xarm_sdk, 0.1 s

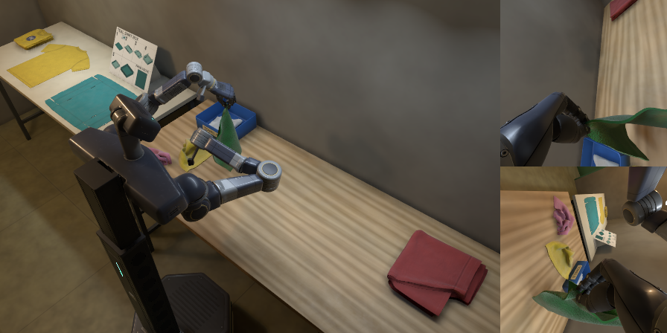R 420 98 1054, 62 2 -78, -6 100 -2, 0, tips 14 37 125, 21 51 126, 3 50 127, -13 47 122, -28 49 109. L 588 130 1157, 21 19 -96, -64 77 1, 0, tips 14 -41 125, 20 -52 126, 4 -52 125, -12 -47 122, -28 -49 109. Base. Camera -456 -1073 2305, 50 52 -69, 68 -73 -6
right.set_servo_cartesian([420.1, 98.0, 1054.0, -178.2, 38.6, -175.2])
right.set_gripper_position(0)
right.move_thumb(14.1, 37.3, 125.2)
right.move_index(21.5, 51.3, 126.0)
right.move_middle(2.6, 49.6, 127.0)
right.move_ring(-12.8, 46.9, 122.1)
right.move_little(-28.0, 49.1, 109.5)
left.set_servo_cartesian([587.5, 129.9, 1157.5, 179.3, 16.8, -140.3])
left.set_gripper_position(0)
left.move_thumb(13.5, -41.5, 124.8)
left.move_index(20.4, -51.8, 126.0)
left.move_middle(4.1, -52.4, 125.3)
left.move_ring(-12.4, -46.6, 121.8)
left.move_little(-27.6, -48.8, 109.1)
base.move(0.0, 0.0, 0.0)

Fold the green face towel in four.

right.set_servo_cartesian([408.3, 94.8, 1062.4, -177.8, 32.0, -173.0])
right.move_thumb(18.8, 71.7, 108.6)
right.move_index(18.5, 29.7, 116.1)
right.move_middle(4.5, 38.5, 121.3)
right.move_ring(-12.8, 46.8, 122.1)
right.move_little(-27.9, 49.1, 109.5)
left.set_servo_cartesian([582.2, 135.7, 1147.5, 179.1, 13.8, -143.3])
left.set_gripper_position(5)
left.move_thumb(18.7, -74.4, 108.8)
left.move_index(19.3, -32.7, 116.7)
left.move_middle(4.8, -42.2, 120.1)
left.move_ring(-12.4, -46.5, 121.8)
left.move_little(-27.1, -49.4, 109.0)
base.move(0.0, 0.1, 0.0)
